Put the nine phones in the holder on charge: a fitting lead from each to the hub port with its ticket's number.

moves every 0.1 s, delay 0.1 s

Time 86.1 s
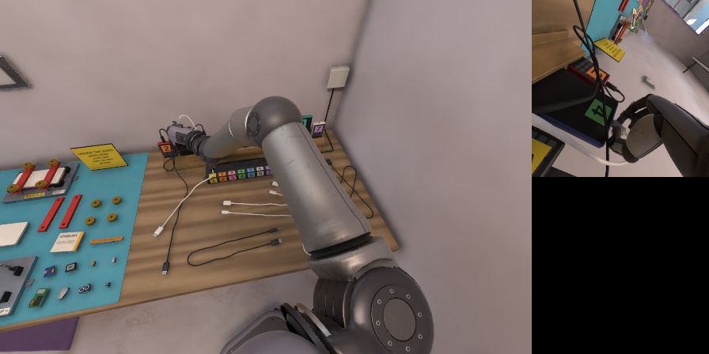C552 R429611391479523595403481483001t514529590i515547591m506538553r492537547e502553320 E465552

hold
hold
hold
R499503499t504519489i504482488e504500501
R500500498t504517490i504484489
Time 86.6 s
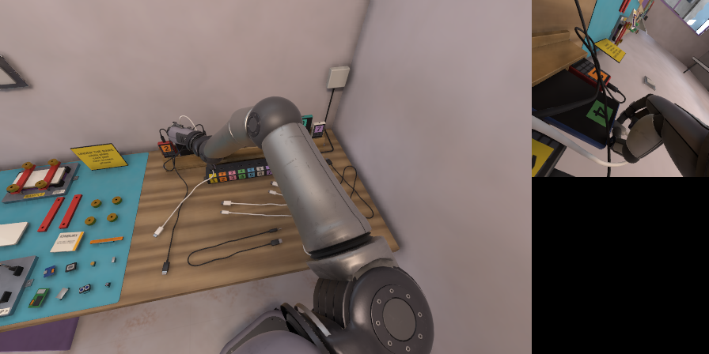C552 R429612391479523595403482483000t513529590i515547592m506538553r492537547e503553320 E465552

R500498498t503515492i503485491
R500497499t503514492
Rt502510494i502490494m500500502r500499502
Rt501502498i500500498m500499506r500497505
Rt501496500i499507499r500499505
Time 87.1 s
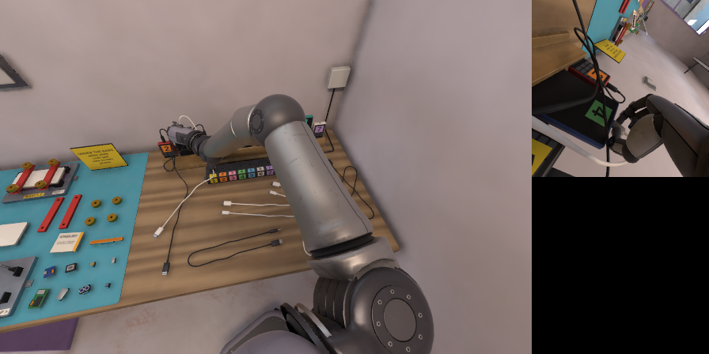C552 R429611390479524595403482483001t514529591i516547592m506537554r492536548e504552319 E465552

Rt501495500i498508499m500500505r500498506
Rt500495500i498508500m500500505r500499505
Rt500497500i499503500
Rt500499500
R500499497i500499500
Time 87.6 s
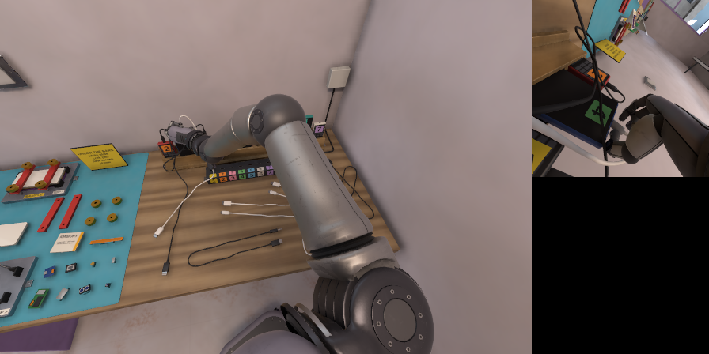C552 R429611390479524595403482483010t515524590i514556591m506536562r492533556e504552319 E465552

R501497493
R502495486
R504491478
R505489473
R504491478
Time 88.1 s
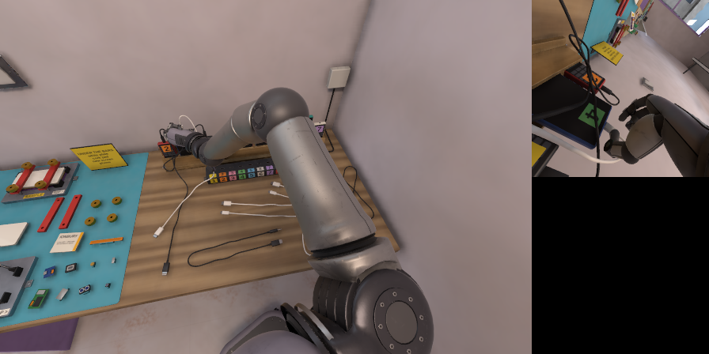C552 R430609384479524595403482483010t515524590i514555591m506536563r492533556e505547318 E465552

hold
hold
hold
hold
R498497504497500497500
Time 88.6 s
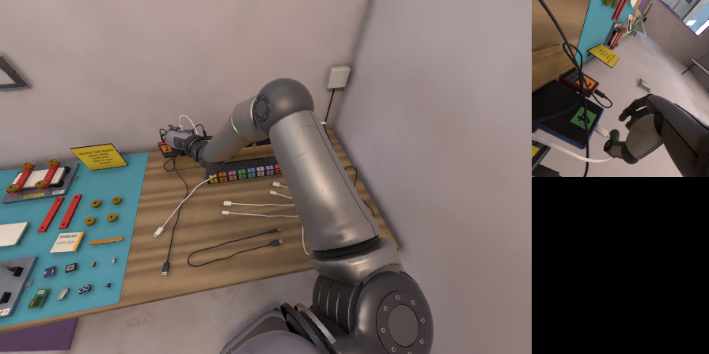C552 R431608381479524595403482483010t515524590i514555591m506536563r492533556e506545318 E465552

R497495509495499494500
R496494513493499492500
R496495514493499491500
R496495515492499491500
R496495515492499491500
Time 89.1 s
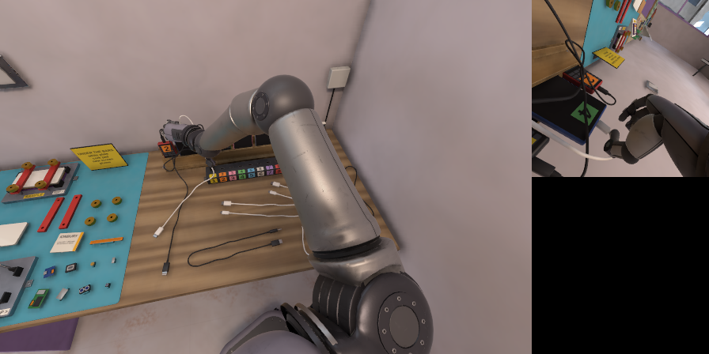C552 R429607387481535592402491483010t515524590i514555591m506537563r492533556e505543317 E465552

R496496515492499491500
R497496514493500492500
R498497509495500494500
hold
hold
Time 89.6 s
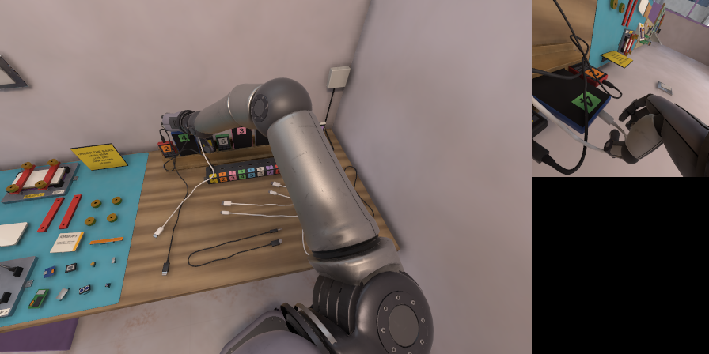C552 R428606392485546588402500483010t515524590i514555591m506537563r492533556e505544317 E465552

Rt500504500i500496500
hold
Rt500504500i501495500
Ri501495500
Ri501495500
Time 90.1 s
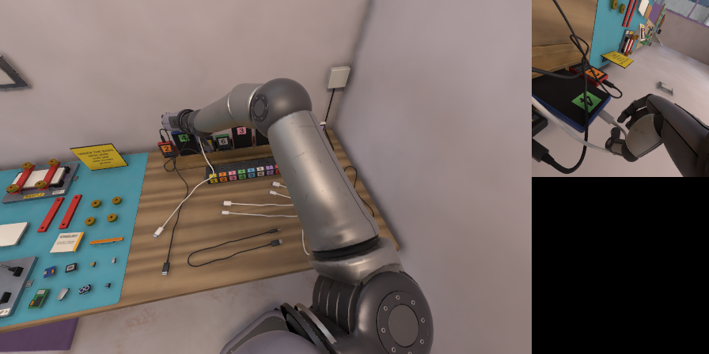C552 R428606392484546588402500482003t515528590i515550592m506537563r492533556e505544317 E465552

Rt500502500i500495500
Rt500497500i500495500
Ri501495500
Ri501495499
Ri501495499
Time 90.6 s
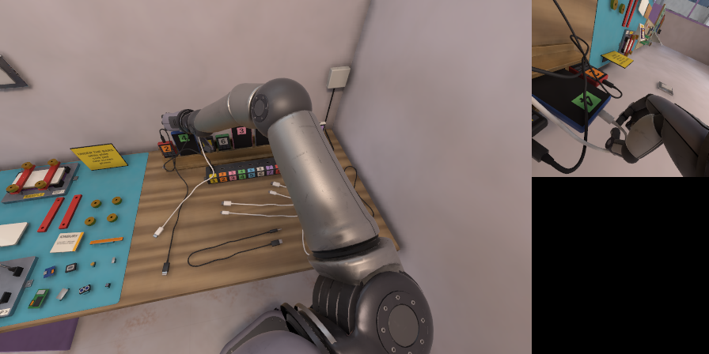C552 R428606392484546588402500482001t515526590i516542592m506537563r492533556e505544317 E465552

Rt500503500i500499499
R499501496t501508497i501495496m500500498r500501498
R499503494t501512495i501492494m500500497r500500497
R499505494t501507498i501495497
R500507496t501507498i501494497m500500497r500500498
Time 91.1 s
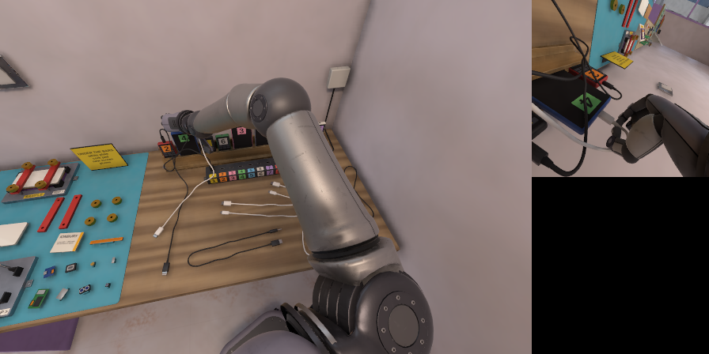C552 R428606391484545588402500482000t515529589i517540590m506537560r492534553e504544317 E465552

R501509498t501508497i501493496r500500498
R502511499t501510496i501491495m500500497r500500498
R502513499t502511495i502490493r500500498
R502514500t502512495i502489493m500500497r500500498
R502514500t502513494i502488492r500500498
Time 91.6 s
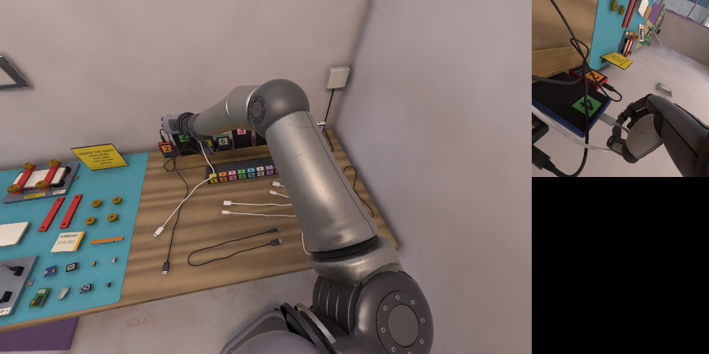C552 R428607392484544588402499482000t514530589i517540590m506537556r492534550e504545318 E465552

Rm500500498r500501498
Rm500500498
Rm500501498r500501499
Rr500501499
Rt502514494i503487491
R502513501t503515493i503486490r500501499
R502514502
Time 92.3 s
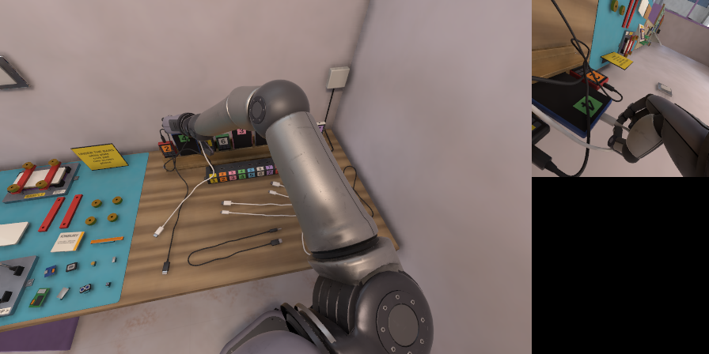C552 R428608392484545588402500483000t513533589i517540590m506538553r492536547e504545318 E465552

R501511501t503514492i503486488
R500504499
Rt503515492
Ri503486488
hold
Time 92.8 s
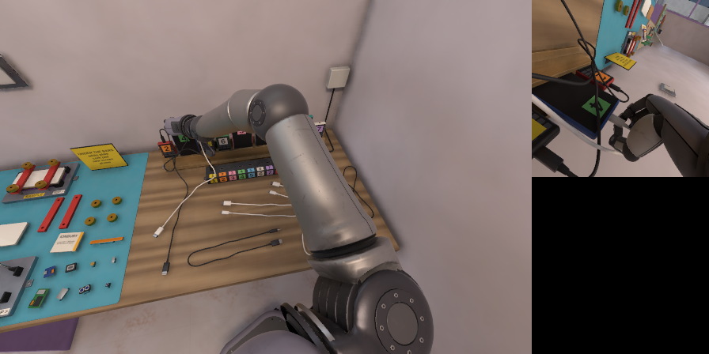C552 R429610392484545588402500483000t513533590i517540591m506538552r492536547e504547318 E465552

hold
R500502498t503513492i503487488
R499500498t503512493i503488490
R499499498t503511494
R499498498t503510494i503489491
Rt502506496i501495494m500500502r500499502
Rt502498500i500506499m500499506r500498505
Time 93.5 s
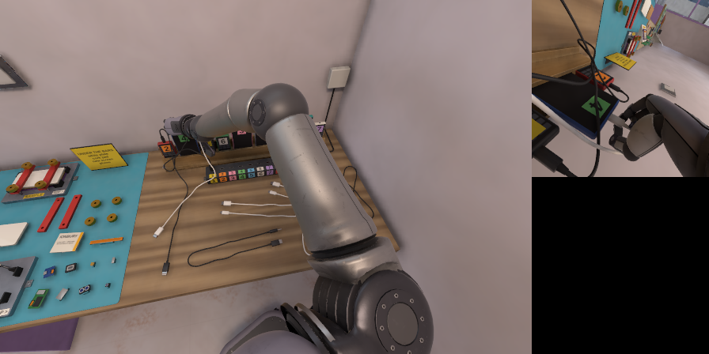C552 R429610392484546588402500482000t513533589i517540591m506538552r492536547e504546318 E465552

Rt501492501i498514501m500498507r500498506
Rt501491502i498514501m499499508r500498506
Rt501492501i498511500m499500507r500500505
Ri499505500r500500502
Rt500499500i500501500
